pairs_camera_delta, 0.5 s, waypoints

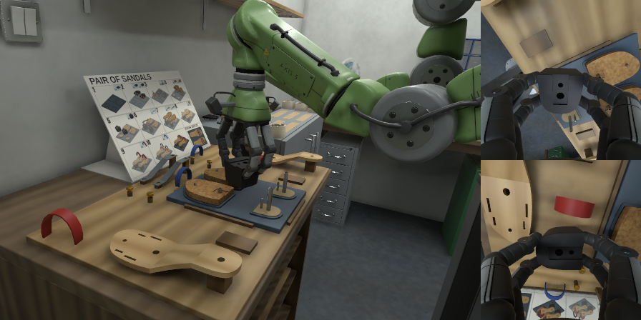R 14 -52 983, -7 94 33, -26 30 -92, 50, tips 19 -32 146, 18 34 146, -18 33 146, -18 -33 146. L 5 9 649, -7 94 32, -62 -30 73, 50, tips 18 32 146, 18 -33 146, -18 -31 146, -18 30 146. Base. Camera 365, 7 -94 -33

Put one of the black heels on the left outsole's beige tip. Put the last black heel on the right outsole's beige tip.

R: position x=+0 y=+0 z=+0 grip=-15 thumb thumb_x=-1 thumb_y=+29 thumb_z=-10 index index_x=+0 index_y=-41 index_z=-16 middle middle_x=+0 middle_y=-41 middle_z=-16 ring ring_x=+0 ring_y=+40 ring_z=-16 | L: position x=+49 y=-5 z=+28 rotation rx=-3.3 ry=+48.8 rz=+16.5 grip=-15 thumb thumb_x=+0 thumb_y=-29 thumb_z=-10 index index_x=+0 index_y=+42 index_z=-17 middle middle_x=+0 middle_y=+41 middle_z=-17 ring ring_x=+0 ring_y=-40 ring_z=-17
